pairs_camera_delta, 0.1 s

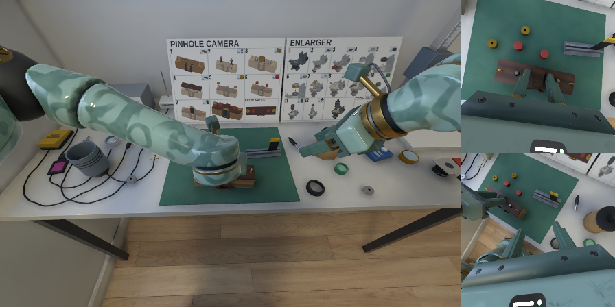R 185 -22 398, -38 24 89, 72 -53 45, 58. L -19 35 494, 2 13 99, 100 4 -3, 33. Base. Head 2 49. Camera 474, 0 -66 -76

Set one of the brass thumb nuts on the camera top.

R: position x=-33 y=+13 z=+24 rotation rx=+0.5 ry=-8.3 rz=-8.0 grip=+8 | L: position x=-11 y=-14 z=-21 rotation rx=-0.5 ry=+0.6 rz=+0.8 grip=+5 | base forward=+0 left=+0 turn_left=+0.0
